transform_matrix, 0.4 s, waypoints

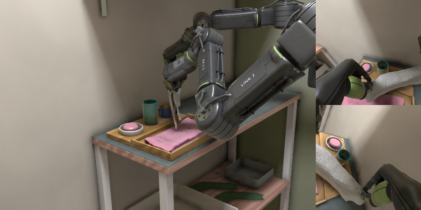R 680 -30 172, 12 -12 -99, 74 68 0, 1, tips 15 30 126, 18 46 124, 7 45 63, -10 43 56, -22 42 51. L 553 111 172, 28 -31 -91, -73 -69 1, 0, tips 15 -43 122, 16 -59 124, 7 -44 63, -10 -43 56, -22 -42 51. Base. Camera -266 1047 544, 66 -68 -33, -73 -68 -4
right matrix: -0.668 0.735 0.117 0.680 0.725 0.678 -0.124 -0.030 -0.170 0.002 -0.985 0.172; gripper: 0.001; thumb: 0.015 0.030 0.126; index: 0.018 0.046 0.124; middle: 0.007 0.045 0.063; ring: -0.010 0.043 0.056; little: -0.022 0.042 0.051
left matrix: 0.625 -0.728 0.283 0.553 -0.657 -0.686 -0.314 0.111 0.422 0.010 -0.906 0.172; gripper: 0.000; thumb: 0.015 -0.043 0.122; index: 0.016 -0.059 0.124; middle: 0.007 -0.044 0.063; ring: -0.010 -0.043 0.056; little: -0.022 -0.042 0.051
base: 0.000 0.000 0.000

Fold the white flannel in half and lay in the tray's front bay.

right matrix: -0.668 0.735 0.116 0.682 0.725 0.678 -0.122 -0.031 -0.168 0.002 -0.986 0.171; gripper: 0.000; thumb: 0.017 0.056 0.116; index: 0.021 0.028 0.115; ring: -0.010 0.044 0.056
left matrix: 0.626 -0.727 0.282 0.554 -0.657 -0.686 -0.312 0.110 0.421 0.010 -0.907 0.171; thumb: 0.017 -0.056 0.117; index: 0.018 -0.045 0.119; ring: -0.011 -0.042 0.056
base: 0.000 0.000 -0.001
